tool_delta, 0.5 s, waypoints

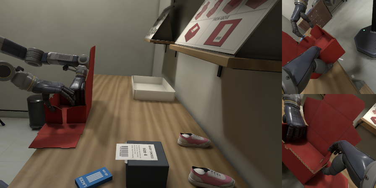R -302 301 721, 29 93 25, 83 -37 41, 65, tips 14 6 124, 21 86 125, 4 86 125, -12 86 122, -28 88 109. L -328 376 941, 0 100 -2, 7 2 100, 3, tips 18 -42 123, 23 -61 125, 5 -59 124, -12 -55 121, -27 -56 108. Base. Camera 1193, 3 30 95, 100 -9 0

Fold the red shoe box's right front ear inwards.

R549511509500500500495t501505500i500500500m500500500r500500500l500499500 L502501509499501501497t504461474i497524490m500509496r500504498l500500500 B500500500
